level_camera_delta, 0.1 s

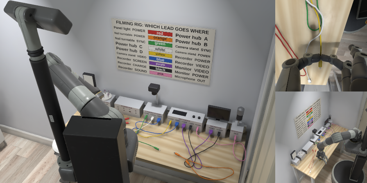R -328 1262 1329, -9 100 -1, -32 -4 -95, 0, tips 0 -13 157, 30 95 176, 0 9 159, -30 98 175. Base. Camera 1312, -3 59 81, 100 6 0

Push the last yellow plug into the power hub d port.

R506488501500507500500t500504498i500499500m500495497r500497502 B500500500
